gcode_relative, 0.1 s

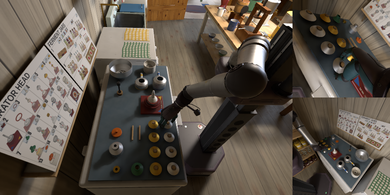R 399 141 32, 2 1 -100, 88 48 2, 56, tips 15 11 124, 24 82 125, 6 83 126, -10 40 65, -21 39 59. Base. Camera 562 585 801, -4 -64 -77, -100 1 4

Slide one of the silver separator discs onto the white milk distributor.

G91 G1 X0.0 Y0.0 Z0.0 A0.0 B0.0 C0.0 S53.4
M100 (thumb) 0.0 1.0 0.0
M100 (middle) 0.0 -1.4 -0.9
